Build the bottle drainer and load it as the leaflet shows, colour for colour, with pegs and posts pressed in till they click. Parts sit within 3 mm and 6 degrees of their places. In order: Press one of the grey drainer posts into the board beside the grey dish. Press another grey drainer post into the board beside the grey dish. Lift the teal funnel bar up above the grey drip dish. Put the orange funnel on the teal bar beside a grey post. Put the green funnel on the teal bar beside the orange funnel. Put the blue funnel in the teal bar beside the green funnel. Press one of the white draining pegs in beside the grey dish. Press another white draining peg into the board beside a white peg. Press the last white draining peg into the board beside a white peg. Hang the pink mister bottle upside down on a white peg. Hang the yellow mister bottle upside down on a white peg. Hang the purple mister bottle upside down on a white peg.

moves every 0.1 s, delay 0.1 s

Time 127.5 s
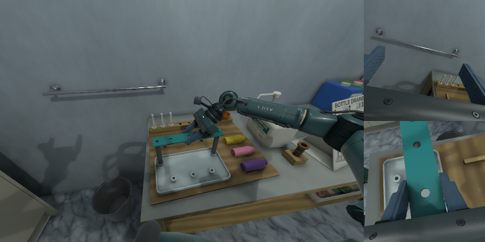C536 R504591342428568485479500598044e603551305 L408498285490517598599493511110e367544214 E488536

R500509499
R500506499
hold
hold
R500501499500500500516
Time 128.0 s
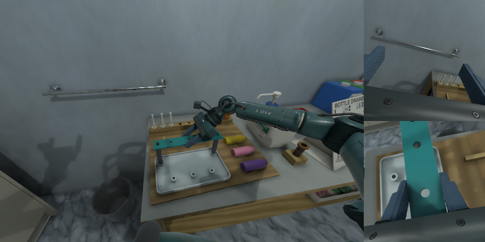C536 R504594341428568485479500598044e602553304 L408498285490517598599493511110e367544214 E488536

hold
R500500500
hold
hold
hold
R502492501
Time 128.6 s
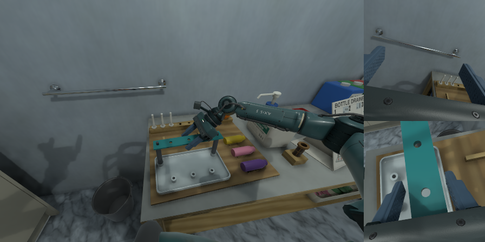C536 R504595341428568485479500598060e603553304 L408498285490517598599493511110e367544214 E488536

R506485503
R511483509500505500500
R515486517499510500503e509490494
R519489523500514500500e511490492
R521493527500517500500
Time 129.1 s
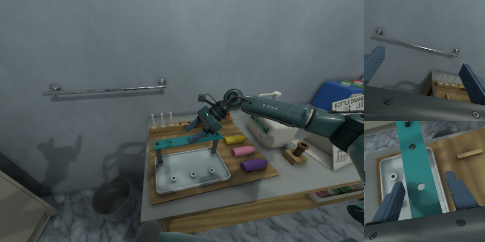C536 R509588345427568490486500599063e605550303 L408498285490517598599493511110e367545214 E488536

R523496529500518500500
R525497532500518500500
R524499531500518500500
R522501528500518500503
R520503525500518500500
